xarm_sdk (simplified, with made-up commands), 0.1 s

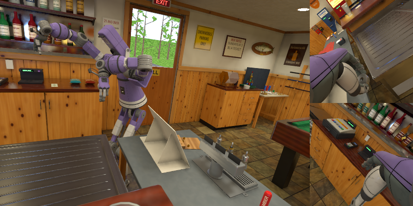R 524 -453 546, 4 -13 -99, -12 -99 12, 96, tips 15 -12 123, 21 106 124, 4 106 125, -12 107 122. L 442 217 327, 2 0 -100, -49 -87 -1, 23, tips 15 -26 124, 23 -64 125, 6 -65 125, -10 -43 56. Base. Camera 1123 1082 670, -79 -53 -30, -58 81 12
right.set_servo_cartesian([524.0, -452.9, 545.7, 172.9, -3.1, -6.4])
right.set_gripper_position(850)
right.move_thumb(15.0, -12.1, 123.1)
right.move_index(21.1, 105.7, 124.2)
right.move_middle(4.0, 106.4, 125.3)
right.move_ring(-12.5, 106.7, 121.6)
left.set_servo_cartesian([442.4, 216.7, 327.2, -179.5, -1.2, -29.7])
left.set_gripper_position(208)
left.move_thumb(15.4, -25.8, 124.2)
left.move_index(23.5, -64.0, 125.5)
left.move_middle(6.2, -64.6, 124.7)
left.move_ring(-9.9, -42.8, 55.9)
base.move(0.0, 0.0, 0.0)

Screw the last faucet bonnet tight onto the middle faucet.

right.set_servo_cartesian([522.6, -451.9, 546.8, 172.8, -3.2, -6.4])
left.set_servo_cartesian([441.3, 217.5, 327.6, -179.5, -1.3, -29.7])
left.set_gripper_position(73)
left.move_thumb(17.2, -45.9, 118.2)
left.move_index(21.7, -52.9, 121.9)
left.move_middle(6.0, -56.0, 121.2)
left.move_ring(-9.9, -42.8, 55.8)
base.move(-35.2, 16.1, -1.3)
